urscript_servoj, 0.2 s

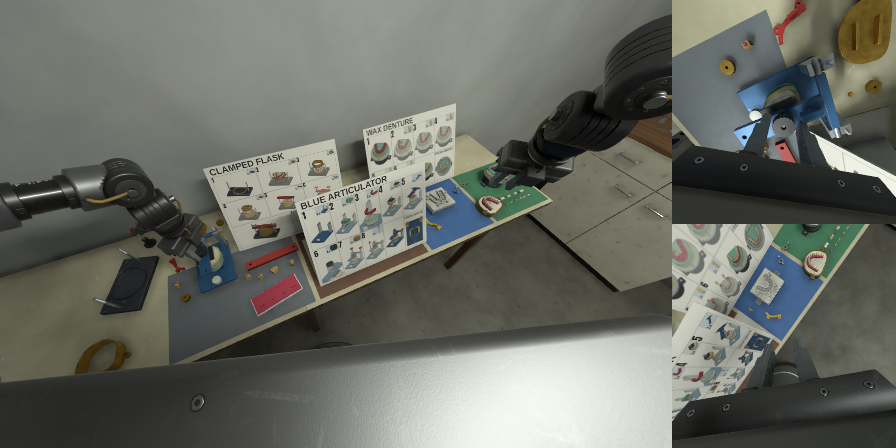R joints 130 62 -125 128 -78 -5 -4, 464 -435 342, 32 -14 -94, -40 -91 0, 26. L joints 85 51 -110 101 -67 -7 34, 476 377 115, 0 0 -100, 96 -27 0, 36. Torso joints 891. Base. Camera 121 -7 725, 56 -5 -83, -9 -100 0
servoj([2.2737, 1.0767, -2.1842, 2.2336, -1.3657, -0.0933, -0.0717]) # right
rq_move(194) # right
servoj([1.4878, 0.8868, -1.9233, 1.7696, -1.1682, -0.1307, 0.5866]) # left
rq_move(172) # left
set_torso([0.891])
set_base([0.000, 0.000, 0.0000])

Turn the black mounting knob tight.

servoj([1.4875, 0.8870, -1.9233, 1.7717, -1.1677, -0.1332, 0.5870]) # left
rq_move(200) # left
